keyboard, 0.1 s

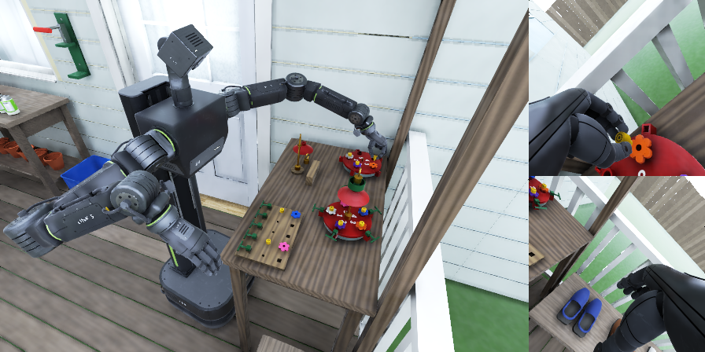R -149 525 369, 0 100 0, 95 0 -33, 81, tips 13 -10 103, 18 89 104, 3 90 105, -11 90 102, -24 88 86. L 477 670 979, 5 100 -2, -93 5 37, 9, tips 13 -28 104, 20 -50 105, 5 -50 105, -8 -36 47, -18 -35 43. Base. Camera 774, 0 62 78, 100 0 0

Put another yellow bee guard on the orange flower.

L> x9
